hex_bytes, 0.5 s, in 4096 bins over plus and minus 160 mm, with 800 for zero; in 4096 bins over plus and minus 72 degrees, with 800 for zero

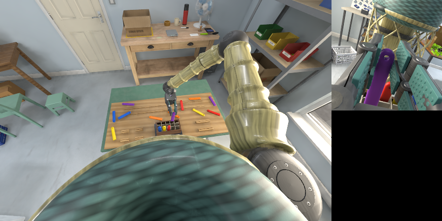R 51 626 404, 14 0 -99, -99 -4 -14, 21. Base. Head -15 57. Camera 848, 0 83 55, 100 0 0

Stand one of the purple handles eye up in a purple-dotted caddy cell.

73D7F3A3C8027F3802FF1800800800800800
